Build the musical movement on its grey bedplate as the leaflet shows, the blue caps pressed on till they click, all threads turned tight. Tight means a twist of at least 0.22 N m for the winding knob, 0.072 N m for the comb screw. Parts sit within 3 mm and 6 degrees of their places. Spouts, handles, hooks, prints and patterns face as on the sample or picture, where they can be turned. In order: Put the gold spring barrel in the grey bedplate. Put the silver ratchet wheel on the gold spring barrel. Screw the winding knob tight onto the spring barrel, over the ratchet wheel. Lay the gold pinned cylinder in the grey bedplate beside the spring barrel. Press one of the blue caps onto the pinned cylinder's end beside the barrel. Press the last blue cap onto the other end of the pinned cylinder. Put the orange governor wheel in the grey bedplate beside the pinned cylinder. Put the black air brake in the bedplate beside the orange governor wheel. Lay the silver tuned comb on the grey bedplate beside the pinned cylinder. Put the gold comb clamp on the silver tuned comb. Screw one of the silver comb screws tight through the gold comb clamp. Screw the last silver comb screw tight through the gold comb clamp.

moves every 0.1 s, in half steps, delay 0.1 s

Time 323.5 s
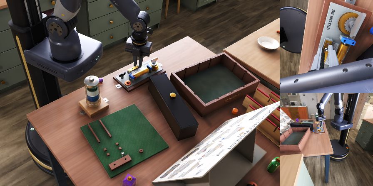C546 R508712505501600500598499481013e454589519

R498498499500392500500
R498500499500392500500
R500500500500390500500
R500500500500390500500
R499498498500392500500
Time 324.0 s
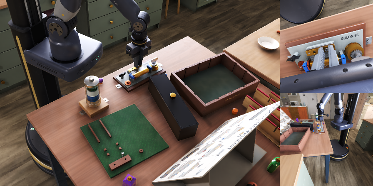C546 R508712505501600500567500574013e454589519

R499498498500394500500
R498500499500392500500
R498500499500392500500
R498500499500390500500
R500498500500392500500
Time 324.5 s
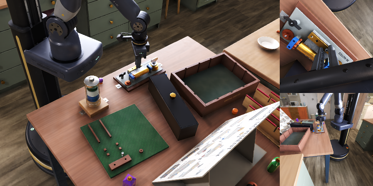C546 R508712504501600500482501598013e454589519

R500498500500392500500
R498500499500390500500
R498500499500392500500
R498500499500392500500
R498498499500390500500
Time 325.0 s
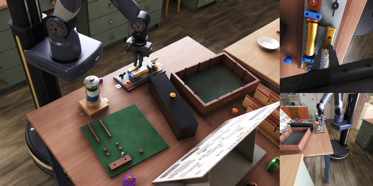C546 R508712505501600500404501527013e454589519

R498498499500414500500
R498498499501458498500
hold
hold
hold
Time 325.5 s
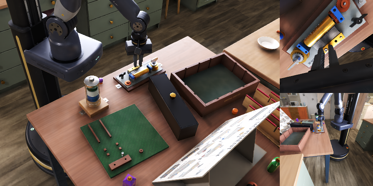C546 R508712505502600500403502477013e454589519

R500500500500502500487
hold
hold
hold
R498500499500524500500
R498500499500568500500
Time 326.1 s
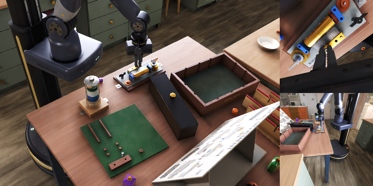C546 R508712505502600500402502478007e454589519

R498500499500598500500
R498500499500608500500
R498500499500608500500
R498500499500610500500
R498500499500610500500
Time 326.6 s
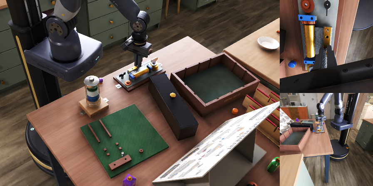C546 R508712505502600500419502559007e454589519

R499500498500610500500
R499498498502610501500
R499498498502610501500
R499498498500610500500
R499498498500612500500
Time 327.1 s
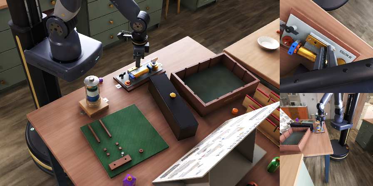C546 R508712505501600500509500600007e454589519

R499498498500610500500
R499498498500608500500
R499498498500608500500
R499498498500612500500
R499498498500610500500
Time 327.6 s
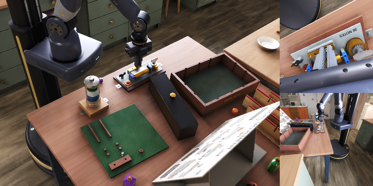C546 R508712505501600499591499542007e454589519

R499498498500610500500
R499498498500610500500
R499498498500612500500
R499498498500612500500
R499498498500610500500
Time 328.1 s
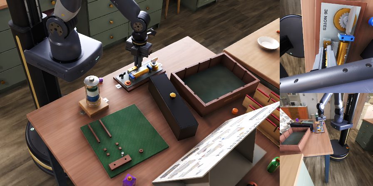C546 R508712505501600500582499443007e454589519

R499498498500608500500
R497498497500610500500
R497498497500588500500
R497498497500548500500
R497498497500520500510
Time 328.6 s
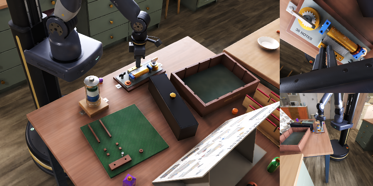C546 R508712505501600500500500400007e454589519

R499498498500506500506
R498498499
hold
R498500499500492500500
R500500500500480500500
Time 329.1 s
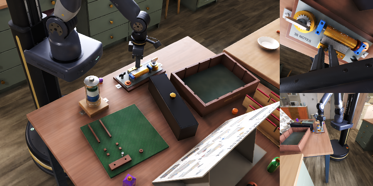C546 R508712505501600500491500400013e454589519

R500500500500456500500
R500500500500420500500
R498500499500398500500
R498500499500392500500
R498498499501390498500
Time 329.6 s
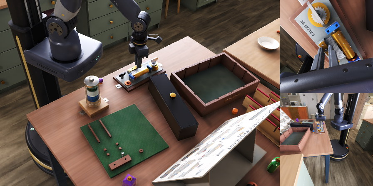C546 R508712505501600500535499406013e454589519

R498498499501388498500
R498500499500388500500
R500500500500390500500
R501498498500390500500
R498498501500390500500
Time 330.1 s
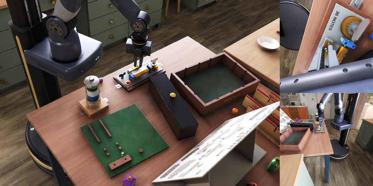C546 R508712504502600500600498493013e454589519

R495500503500390500500
R498500501500388500500
R498500499500390500500
R498500499500390500500
R498500499500390500500
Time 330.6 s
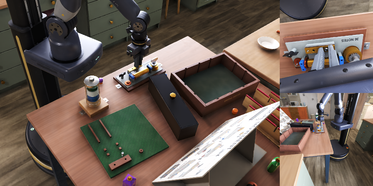C546 R508712505502600500556499583013e454589519

R498500499500388500500
R498500499500390500500
R498500499500390500500
R500498500498392499500
R501498498498390499500
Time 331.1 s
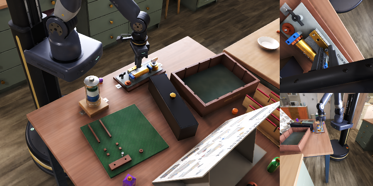C546 R508712505501600500458500591013e454589519

R498500499500390500500
R498500499500390500500
R498498499500390500500
R500498500500390500500
R500500500500392500500
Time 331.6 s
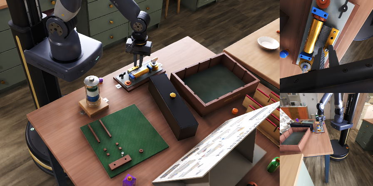C546 R508712504501600500400501509013e454589519

R498500499500390500500
R496500499500390500500
R498500499500390500500
R498500501500416500500
R498500499500460500500
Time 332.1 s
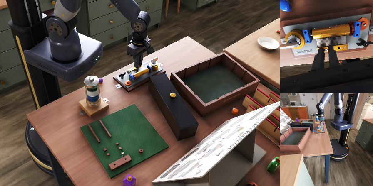C546 R508712504501600500442500419013e454589519

R498500499
hold
R498500499501500498500
hold
R498500499500500500500
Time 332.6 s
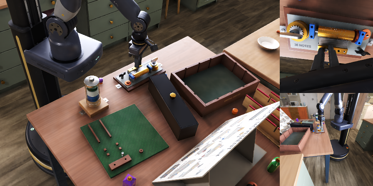C546 R508712505501600500457500410013e454589519

R498500499499500502487
hold
hold
hold
R498500499500524500500
